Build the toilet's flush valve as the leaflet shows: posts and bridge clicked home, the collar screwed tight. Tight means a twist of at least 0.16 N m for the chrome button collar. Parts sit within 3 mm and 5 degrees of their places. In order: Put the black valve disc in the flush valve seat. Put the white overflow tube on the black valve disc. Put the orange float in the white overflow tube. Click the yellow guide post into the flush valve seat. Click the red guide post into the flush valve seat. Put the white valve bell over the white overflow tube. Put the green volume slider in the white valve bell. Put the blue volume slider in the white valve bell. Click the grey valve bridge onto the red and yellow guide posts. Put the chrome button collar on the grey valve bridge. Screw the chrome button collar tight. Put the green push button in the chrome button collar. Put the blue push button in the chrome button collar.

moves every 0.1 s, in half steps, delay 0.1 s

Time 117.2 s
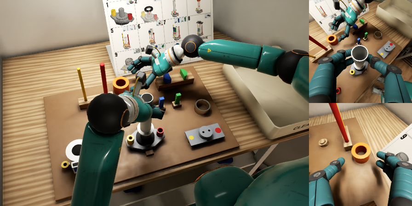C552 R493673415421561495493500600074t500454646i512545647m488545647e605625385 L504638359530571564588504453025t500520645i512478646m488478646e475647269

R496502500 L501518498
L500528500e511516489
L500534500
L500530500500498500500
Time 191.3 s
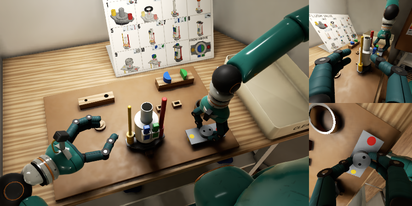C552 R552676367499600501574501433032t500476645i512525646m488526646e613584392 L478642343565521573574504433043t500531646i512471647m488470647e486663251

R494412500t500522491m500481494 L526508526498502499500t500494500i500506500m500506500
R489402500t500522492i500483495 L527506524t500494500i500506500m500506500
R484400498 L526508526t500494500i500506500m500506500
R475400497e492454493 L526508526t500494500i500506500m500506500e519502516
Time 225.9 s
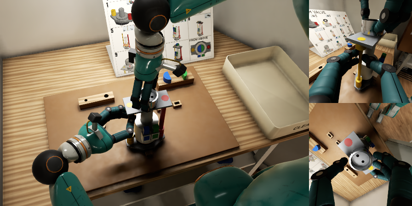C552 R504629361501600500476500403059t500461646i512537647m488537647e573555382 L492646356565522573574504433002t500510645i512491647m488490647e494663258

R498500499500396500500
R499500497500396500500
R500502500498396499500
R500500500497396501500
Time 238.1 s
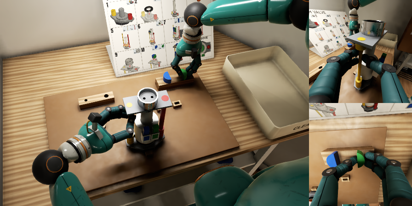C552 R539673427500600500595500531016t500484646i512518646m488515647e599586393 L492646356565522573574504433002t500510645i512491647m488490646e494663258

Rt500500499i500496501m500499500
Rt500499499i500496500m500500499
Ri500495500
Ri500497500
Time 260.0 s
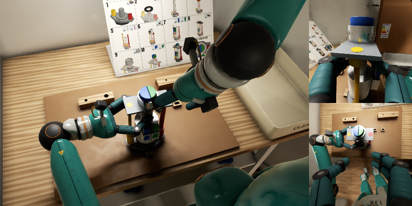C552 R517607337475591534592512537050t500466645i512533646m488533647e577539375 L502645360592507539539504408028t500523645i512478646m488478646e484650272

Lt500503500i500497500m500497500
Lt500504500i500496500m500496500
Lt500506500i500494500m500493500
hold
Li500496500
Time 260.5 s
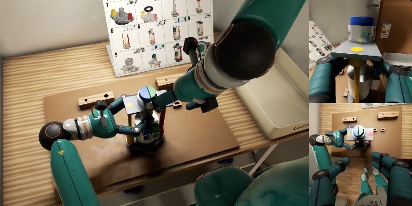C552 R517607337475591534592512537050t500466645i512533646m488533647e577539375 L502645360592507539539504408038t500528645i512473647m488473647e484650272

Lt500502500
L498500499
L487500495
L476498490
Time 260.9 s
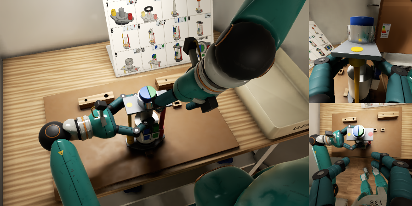C552 R517607338475591534592512537050t500466645i512533646m488533647e577539375 L501645360592507539538504408045t500532645i512469647m488469647e484650272

L467498487
L463498485e486494497
L455498482
L452498479500498500500
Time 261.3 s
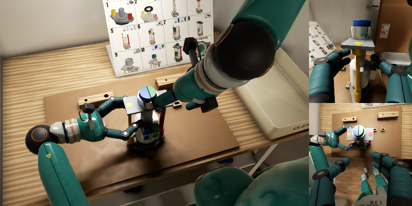C552 R517607337475591534592512537050t500466645i512533646m488533647e577539375 L494645357592507539539504408046t500532645i512469647m488469647e481649272

L452496474497490503500
L454494469493482508500
L464494466490472513500
L472494463490466513500
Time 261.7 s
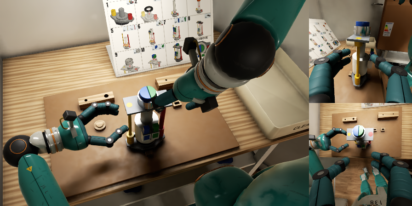C552 R517607338475591534592512537050t500466645i512533646m488533647e577539375 L483644351587513548548503412046t500532645i512469647m488469647e476651266

L477494461492462510500e525546437
L479492461493462506500e531540443
L481492467497470503500
L482494474499480502500
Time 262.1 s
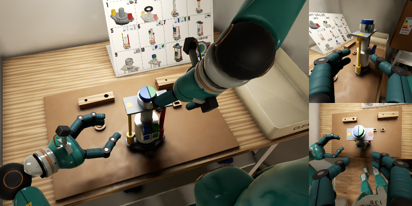C552 R517607337475591534592512537050t500466645i512533646m488533647e577539375 L478642343569521569570503429046t500532645i512469647m488469647e481660252

L491498486
L498500495500498500500
hold
hold
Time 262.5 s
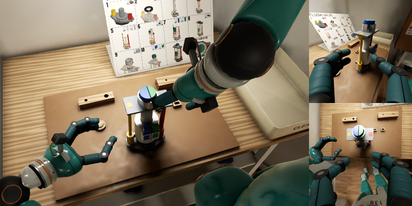C552 R517607338475591534592512537050t500466645i512533646m488533647e577539375 L477642341565521573574503433046t500532645i512469647m488469647e483663247

hold
hold
hold
hold
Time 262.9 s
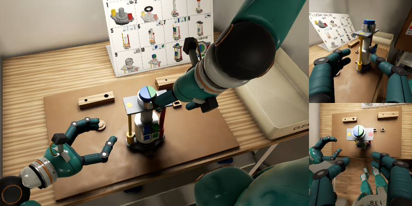C552 R517607337475591534592512537050t500466645i512533646m488533647e577539375 L477642341565521573574503433046t500532645i512469647m488469647e483663247

hold
hold
hold
hold
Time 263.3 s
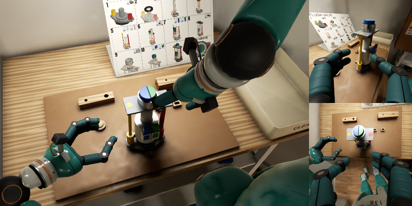C552 R517607337475591534592512537050t500466645i512533646m488533647e577539375 L477642341565521573574503433046t500532645i512469647m488469647e483663247

done
